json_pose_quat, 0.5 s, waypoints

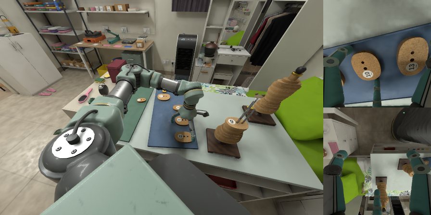R 465 -368 431, 0 0 -100, 0 100 0, 142, tips 0 -82 147, 71 41 147, -71 41 147. L 452 216 24, 1 1 -100, -56 -83 -1, 142, tips 0 112 126, 59 -34 147, -59 -35 147. Base. Head 43 45. Camera 85 55 542, 51 48 -71, 68 -73 0
{"right": {"position": [0.465, -0.368, 0.431], "rotation": [0.001, 0.000, -1.000, -0.001], "gripper": 0.142, "thumb": [0.000, -0.082, 0.147], "index": [0.071, 0.041, 0.147], "middle": [-0.071, 0.041, 0.147]}, "left": {"position": [0.452, 0.216, 0.024], "rotation": [0.006, -0.957, 0.290, -0.002], "gripper": 0.142, "thumb": [0.000, 0.112, 0.126], "index": [0.059, -0.034, 0.147], "middle": [-0.059, -0.035, 0.147]}, "base": [0.000, 0.000, 0.000], "head": [0.751, 0.785]}

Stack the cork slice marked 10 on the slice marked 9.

{"left": {"gripper": 0.120, "index": [0.036, -0.022, 0.146], "middle": [-0.035, -0.022, 0.146]}}
